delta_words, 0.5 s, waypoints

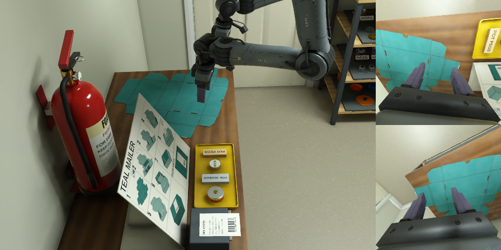R 79 874 1468, -12 99 -3, -28 -6 -96, 64. L -1 875 1192, -8 99 9, -28 6 -96, 64. Base. Camera 1025, -4 65 76, 100 7 0

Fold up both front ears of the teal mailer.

R right 2 down 103 away 5 tipnear 1 tipright 5 L right 3 down 103 away 5 tipnear 1 tipright 5 B500500500
